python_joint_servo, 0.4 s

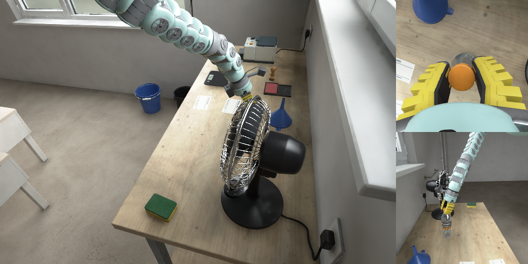R joints -62 13 -17 1 124 12 52, 233 437 207, 14 42 -90, 94 -33 -1, 27. Torso joints 1058. Camera 804 -48 731, -67 31 -67, 47 88 -7
arm.servo_j([-1.085, 0.227, -0.293, 0.026, 2.157, 0.203, 0.904])
arm.gripper.move(0.027)
torso.move(1.058)

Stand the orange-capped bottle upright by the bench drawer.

arm.servo_j([-0.869, 0.178, -0.398, 0.063, 2.048, 0.239, 0.734])
arm.gripper.move(0.021)
